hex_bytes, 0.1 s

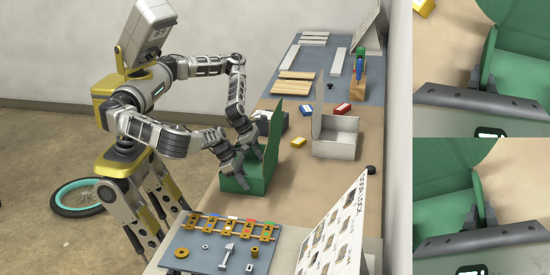R 84 951 1477, 49 86 -14, -31 3 -95, 18. L 158 966 1701, 47 87 -15, -32 1 -95, 9. Base. Camera 989, -3 46 89, 100 6 0

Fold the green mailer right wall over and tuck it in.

7F88027F8800800800E94800800800800800800FFF800800800
